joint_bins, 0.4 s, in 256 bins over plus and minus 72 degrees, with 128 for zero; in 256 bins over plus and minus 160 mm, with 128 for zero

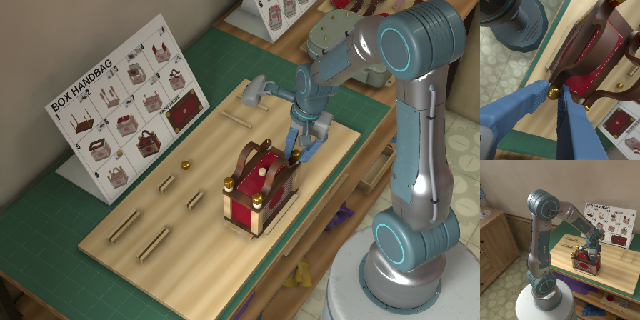R joints 16 9 136 14 28 37, 408 -78 163, 15 8 -99, 89 42 17, 21. Torso joints 176. Camera -260 774 1404, 45 -46 -76, -71 -70 0

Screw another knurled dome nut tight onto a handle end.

122 128 129 103 124 222 0 128
